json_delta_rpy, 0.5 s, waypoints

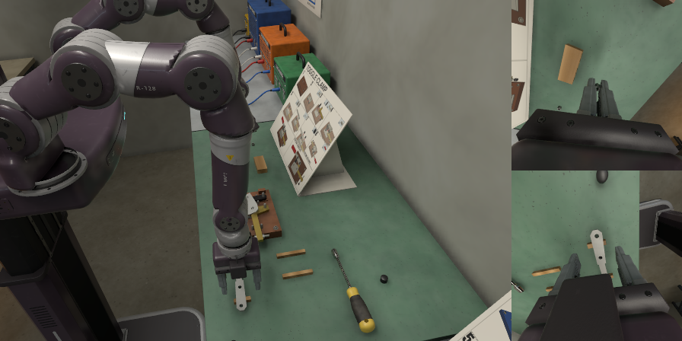R 371 -244 59, 1 0 -100, -100 5 -1, 63. L 443 262 81, 0 1 -100, -98 -22 0, 9. Base. Camera 359 -769 758, 10 80 -59, 99 -16 -6

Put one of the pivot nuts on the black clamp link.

{"right": {"position": {"x": -0.5, "y": -0.3, "z": 0.1}}, "left": {"position": {"x": -8.7, "y": -143.3, "z": 0.4}, "rotation": {"roll": -0.7, "pitch": 0.0, "yaw": 25.0}, "grip": 0.00}, "base": {"forward": 0.1, "left": 0.1, "turn_left": 0.0}}
